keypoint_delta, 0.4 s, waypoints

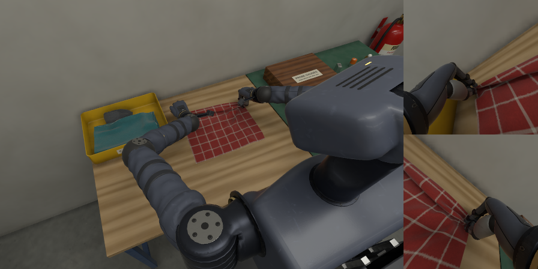R 192 859 815, -5 99 14, -40 -15 91, 0, tips 15 33 124, 23 45 124, 5 44 124, -10 43 56, -22 42 51. L -112 842 742, -17 90 39, 36 43 -83, 0, tips 16 -38 125, 24 -50 126, 5 -46 125, -10 -43 56, -22 -42 51. Base. Camera 875, -1 81 59, 100 1 0

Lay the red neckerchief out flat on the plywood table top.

R487503531521498450515507462t501495500i502515503m501516502r500499503l501498502 L495497514506505485505507486t501481494i497509497m500507496r500500500l500500500 B500500500
